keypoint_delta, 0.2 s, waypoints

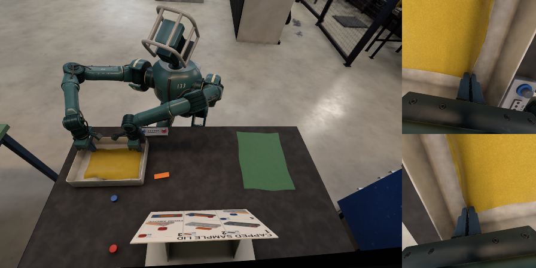R -504 836 523, 0 100 1, 5 1 -100, 3. L -273 836 531, -1 100 0, -4 0 100, 3. Base. Camera 863, 5 79 61, 100 -6 0

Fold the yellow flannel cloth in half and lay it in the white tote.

R500500500499500517501500483 L500500500499500517501500483 B500500500
